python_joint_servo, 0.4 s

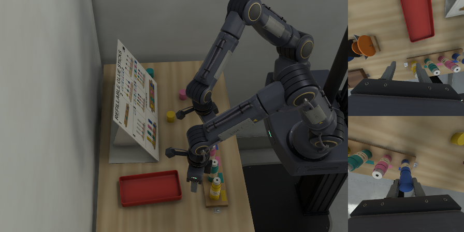R joints -31 56 3 84 -16 67 26, 410 42 137, -25 -9 -97, 34 -94 0, 35. L joints -10 32 -25 92 -8 55 -23, 492 299 182, 0 0 -100, -29 -96 0, 55. Torso joints 557. Base. Camera 636 1059 1430, -6 -64 -77, -100 7 1
right.servo_j([-0.544, 0.970, 0.049, 1.471, -0.275, 1.174, 0.451])
right.gripper.move(0.035)
left.servo_j([-0.172, 0.560, -0.429, 1.608, -0.147, 0.953, -0.400])
left.gripper.move(0.055)
torso.move(0.557)
base.move(0.000, 0.000, 0.000)

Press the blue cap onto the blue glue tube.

right.servo_j([-0.542, 0.981, 0.047, 1.473, -0.278, 1.159, 0.451])
right.gripper.move(0.000)
base.move(0.000, 0.000, 0.001)
